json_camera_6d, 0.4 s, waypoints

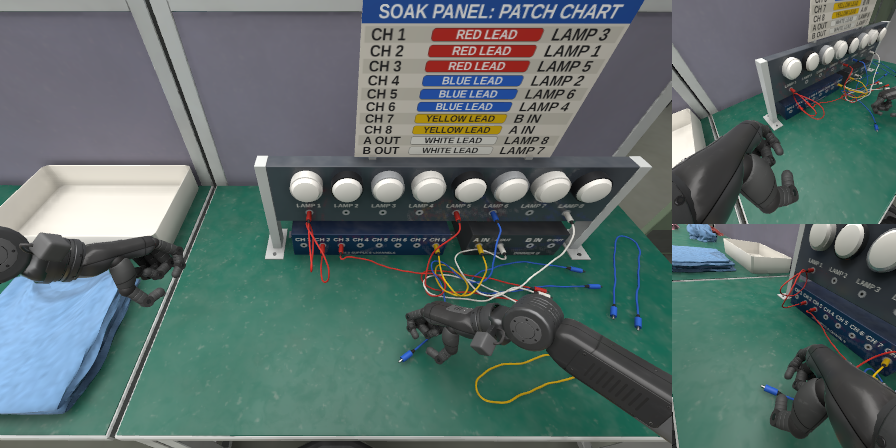R 171 247 627, -32 81 50, -56 -59 58, 13, tips 17 27 106, 17 67 108, 6 44 74, -10 40 66, -22 39 60. L -277 107 525, 46 74 49, -31 66 -69, 13, tips 18 -27 107, 17 -67 108, 7 -44 74, -10 -40 66, -21 -39 59. Base. Head 0 47. Camera 1485, 0 -68 -73
{"right": {"position": [0.171, 0.247, 0.627], "rotation": [-0.760, 0.093, -0.643, -0.564, -0.586, 0.582], "gripper": 0.013, "thumb": [0.017, 0.027, 0.106], "index": [0.017, 0.067, 0.108], "middle": [0.006, 0.044, 0.074], "ring": [-0.010, 0.040, 0.066], "little": [-0.022, 0.039, 0.060]}, "left": {"position": [-0.277, 0.107, 0.525], "rotation": [0.831, -0.164, -0.532, -0.311, 0.656, -0.688], "gripper": 0.013, "thumb": [0.018, -0.027, 0.107], "index": [0.017, -0.067, 0.108], "middle": [0.007, -0.044, 0.074], "ring": [-0.010, -0.040, 0.066], "little": [-0.021, -0.039, 0.059]}, "base": [0.000, 0.000, 0.000], "head": [0.001, 0.821]}

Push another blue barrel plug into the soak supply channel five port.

{"right": {"position": [0.163, 0.269, 0.642], "rotation": [-0.721, 0.135, -0.680, -0.614, -0.581, 0.535], "gripper": 0.013, "thumb": [0.017, 0.027, 0.106], "index": [0.017, 0.067, 0.107], "middle": [0.007, 0.044, 0.074], "ring": [-0.010, 0.040, 0.066], "little": [-0.021, 0.039, 0.060]}, "left": {"position": [-0.277, 0.107, 0.526], "rotation": [0.831, -0.164, -0.532, -0.311, 0.656, -0.688], "gripper": 0.013, "thumb": [0.017, -0.026, 0.106], "index": [0.017, -0.067, 0.107], "middle": [0.007, -0.044, 0.073], "ring": [-0.010, -0.040, 0.067], "little": [-0.021, -0.039, 0.059]}, "base": [0.000, 0.000, 0.000], "head": [0.000, 0.820]}
